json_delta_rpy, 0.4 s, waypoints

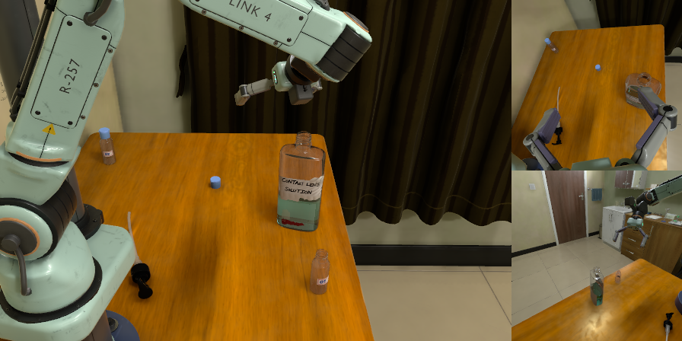R 203 304 1063, -44 62 -65, 84 55 -4, 92. Camera 316 -338 1350, -18 82 -54, 98 21 1

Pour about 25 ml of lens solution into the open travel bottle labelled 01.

{"arm": {"position": {"x": 10.2, "y": 5.3, "z": -9.1}, "rotation": {"roll": -1.3, "pitch": -3.8, "yaw": 3.0}}}
